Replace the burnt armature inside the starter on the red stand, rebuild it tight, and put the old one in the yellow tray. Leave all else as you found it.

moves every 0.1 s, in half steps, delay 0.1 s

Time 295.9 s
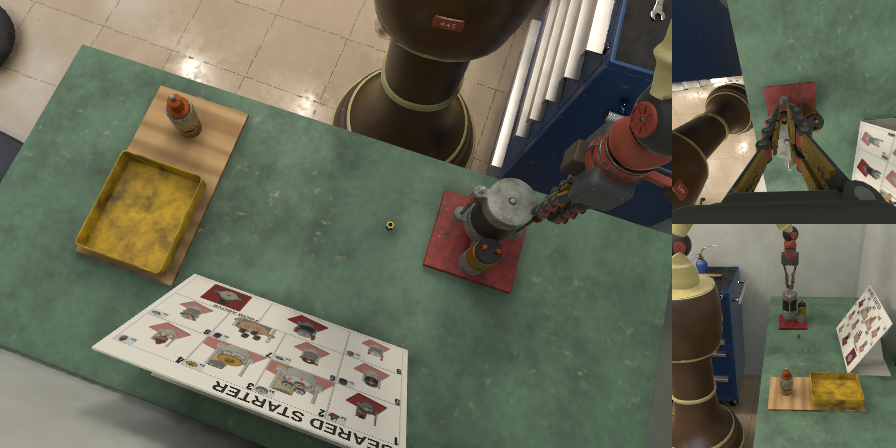C574 R590671309500600500484500401011e581524380

R498496504500376500500
R498496504500376500500
R498496504500378500500
R498496504501378501500
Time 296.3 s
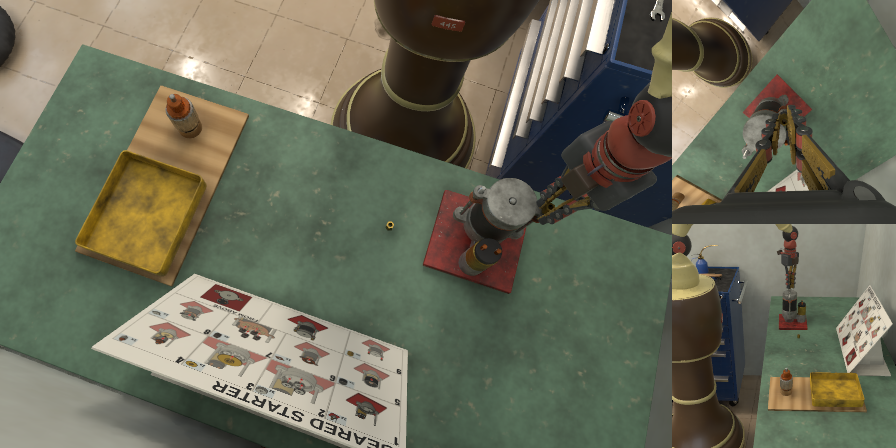C574 R590671309500600500565500424011e581524381

R498496504501378501500
R498496504501378501500
R498496504500376500500
R500496506500376500500
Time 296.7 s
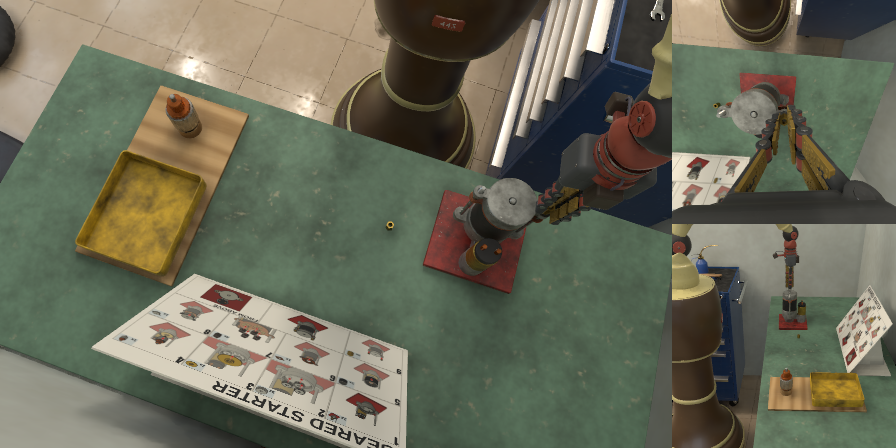C574 R590671309500600500599500490011e581524380

R500496506501378501500
R500496506501378501500
R500496506500378500500
R500496506500378500500
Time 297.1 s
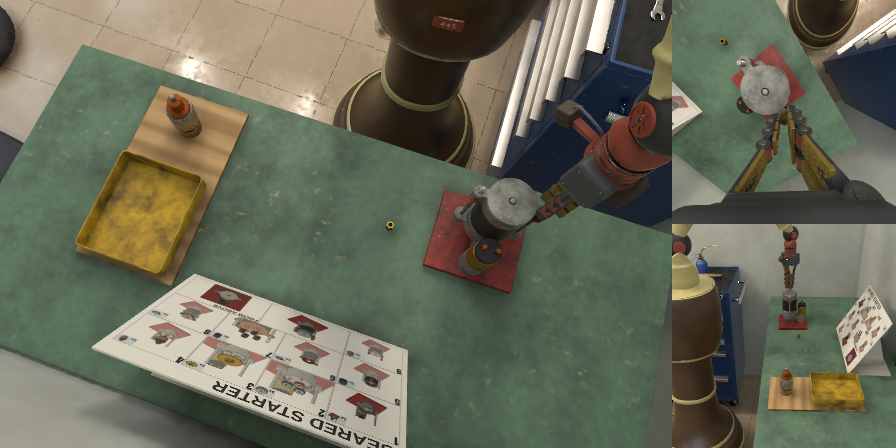C574 R590671308500600500563500577011e581524380

R500496506501378501500
R500496506501376501500
R500496506500376500500
R500496506500378500500
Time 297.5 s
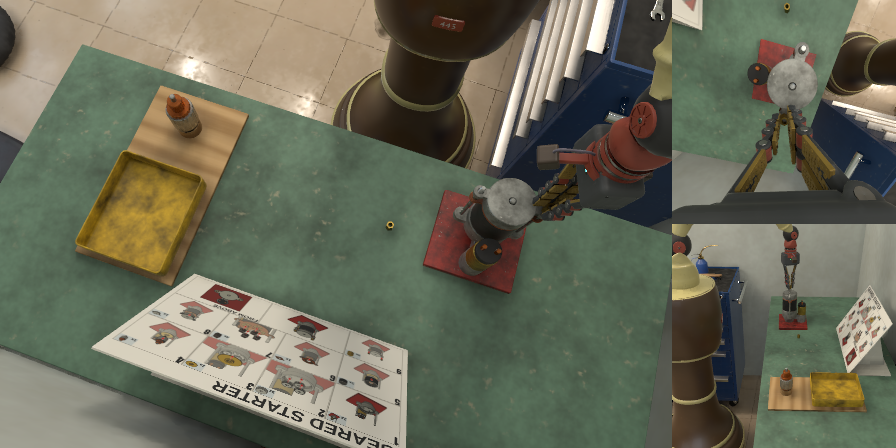C574 R590671308500600500481500598011e581524380

R500496506500378500500
R500496506500378500500
R500496506499386501514
R500496506499426501511
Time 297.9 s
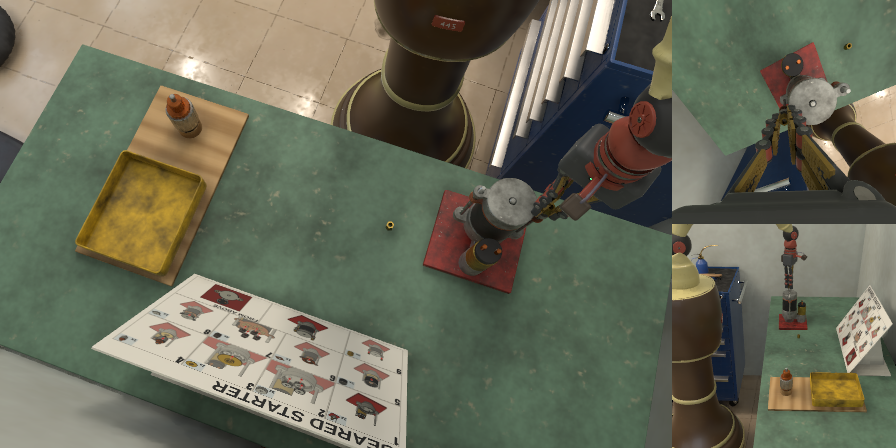C574 R590671308500600500413500550011e581524381

R500496506500470500500
hold
hold
R499496501500500500500
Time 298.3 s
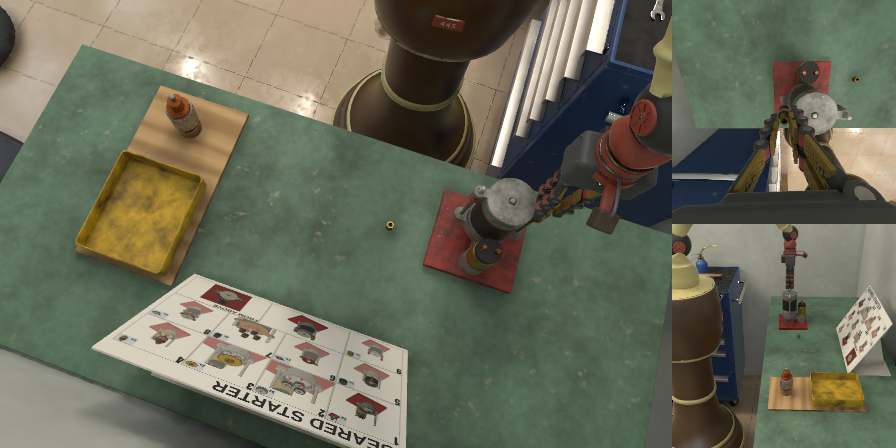C574 R591671309500600500404500529022e581524381

hold
hold
hold
hold
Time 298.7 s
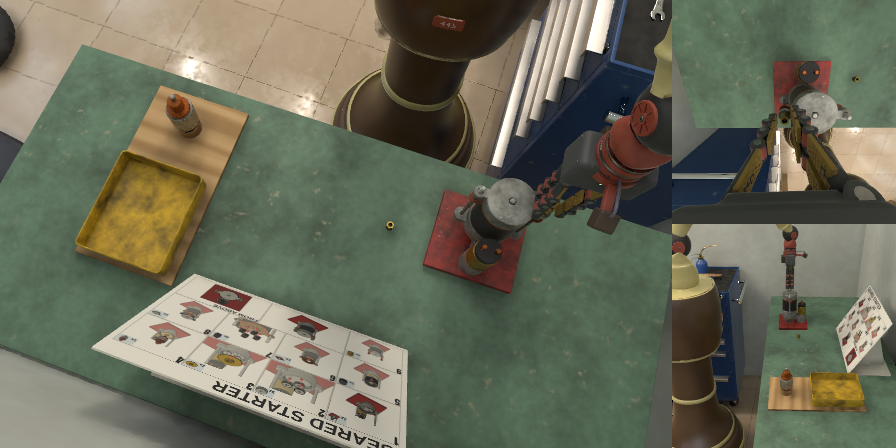C574 R591671309500600500404500529022e581524380

hold
R498496504500548500500
R497496503500596500500
R499496501500620500500
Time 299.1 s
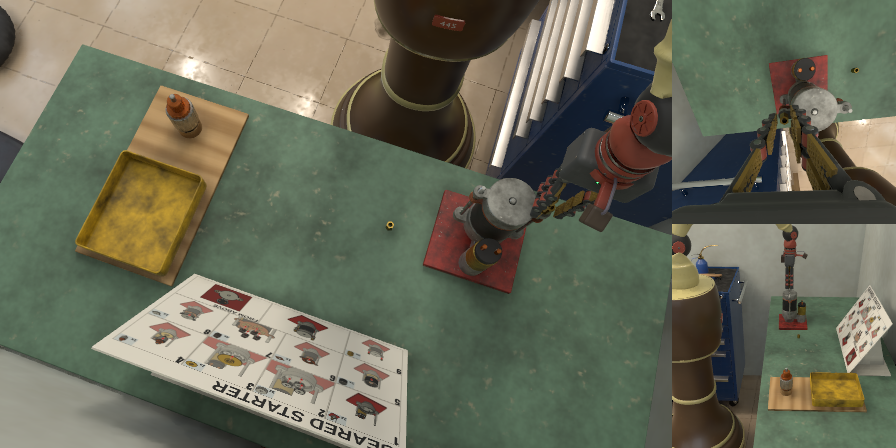C574 R590671309500600500419500558022e581524380

R499496501500622500500
R497498503500622500500
R497498503499622499500
R498498504499622499500
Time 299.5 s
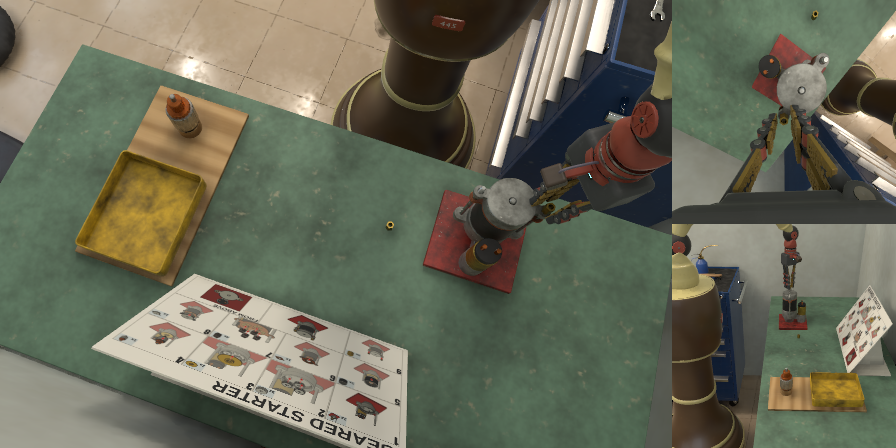C574 R590671309500600500492500600022e581524380

R498496504500622500500
R497496503500622500500
R499496501500622500500
R497496503500622500500
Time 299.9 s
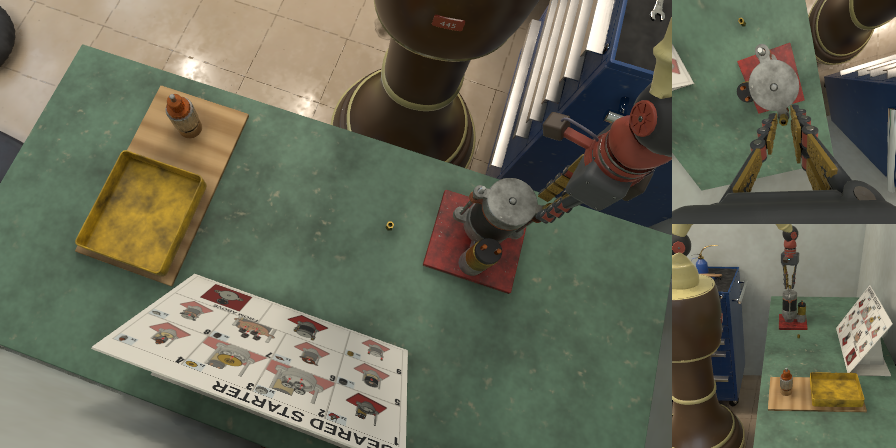C574 R590671309500600500571500570022e581524380

R498496504500620500500
R498496504499620499500
R498496504499622499500
R497496503499622499500
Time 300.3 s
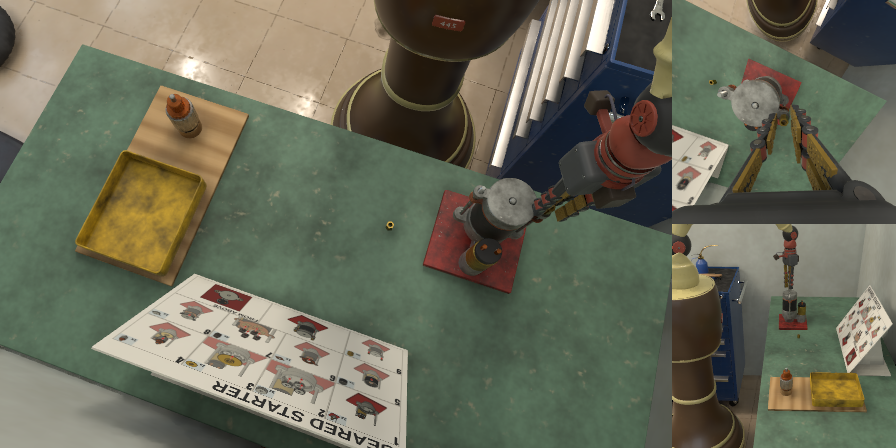C574 R590671309500600500600500491022e581524381

R500496503500622500500
R500496503500622500500
R500496503499622499500
R498496504499622499500
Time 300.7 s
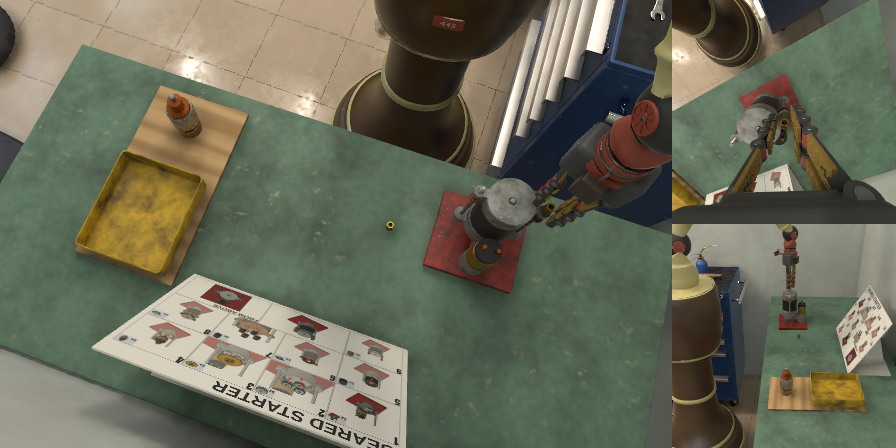C574 R590671309500600500557500418022e581524381

R498496504499622499500
R499496501500622500500
R500498503500620500500
R500498503499620499500
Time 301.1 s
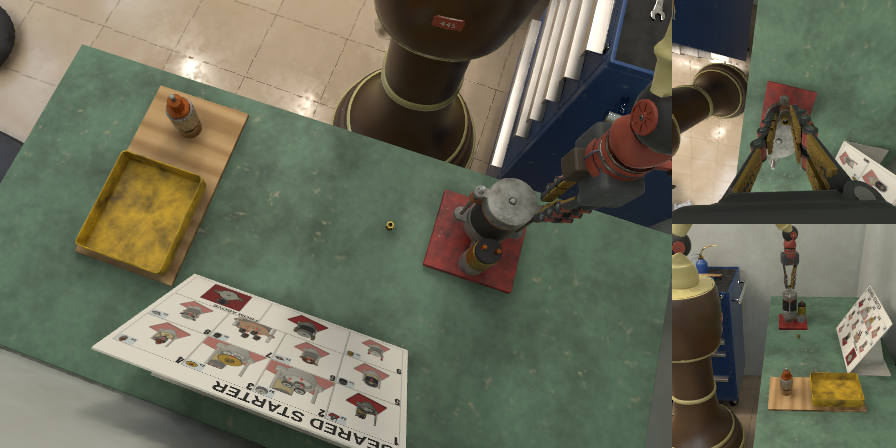C574 R590671309499600500473500404022e581524380

R500496503499614499478
R497494503500574500500
R497494503500530500500
hold
